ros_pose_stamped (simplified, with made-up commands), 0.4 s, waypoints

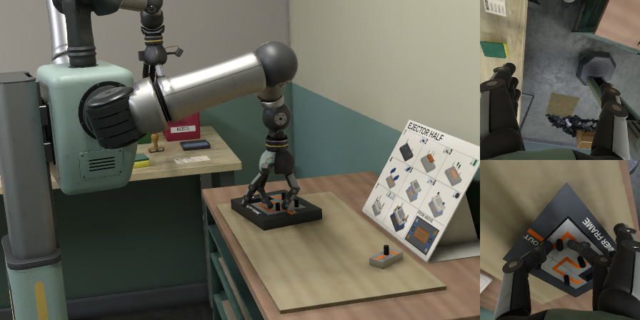R 517 -28 59, -3 2 -100, -76 65 4, 22, tips 0 -20 145, 23 85 141, 0 19 146, -23 88 140. L 375 552 309, 0 0 -100, 0 -100 0, 126, tips 0 76 145, 23 -74 147, 0 -74 147, -23 -74 147. Base. Camera -217 -1640 616, 36 90 -24, 92 -38 -6
right_pose: {position: {x: 0.5171, y: -0.0277, z: 0.0586}, orientation: {x: 0.421, y: -0.907, z: -0.015, w: 0.009}}
right_gripper: {position: 0.0217}
right_thumb: {thumb_x: 0.0000, thumb_y: -0.0204, thumb_z: 0.1445}
right_index: {index_x: 0.0230, index_y: 0.0849, index_z: 0.1414}
right_middle: {middle_x: 0.0000, middle_y: 0.0190, middle_z: 0.1464}
right_ring: {ring_x: -0.0230, ring_y: 0.0881, ring_z: 0.1403}
left_pose: {position: {x: 0.3748, y: 0.5519, z: 0.3094}, orientation: {x: 1.000, y: 0.000, z: -0.001, w: 0.001}}
left_gripper: {position: 0.1261}
left_thumb: {thumb_x: 0.0000, thumb_y: 0.0757, thumb_z: 0.1449}
left_index: {index_x: 0.0230, index_y: -0.0741, index_z: 0.1465}
left_middle: {middle_x: 0.0000, middle_y: -0.0741, middle_z: 0.1465}
left_ring: {ring_x: -0.0230, ring_y: -0.0741, ring_z: 0.1465}
base: {forward: 0.0000, left: 0.0000, turn_left: 0.000}

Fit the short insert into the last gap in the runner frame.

right_pose: {position: {x: 0.5172, y: -0.0276, z: 0.0607}, orientation: {x: 0.421, y: -0.907, z: -0.016, w: 0.009}}
right_gripper: {position: 0.0320}
right_thumb: {thumb_x: 0.0000, thumb_y: -0.0254, thumb_z: 0.1444}
right_index: {index_x: 0.0230, index_y: 0.1013, index_z: 0.1301}
right_middle: {middle_x: 0.0000, middle_y: 0.0235, middle_z: 0.1464}
right_ring: {ring_x: -0.0230, ring_y: 0.0993, ring_z: 0.1324}
left_pose: {position: {x: 0.3749, y: 0.5520, z: 0.3093}, orientation: {x: 1.000, y: 0.000, z: 0.000, w: 0.001}}
base: {forward: 0.0000, left: 0.0001, turn_left: 0.000}
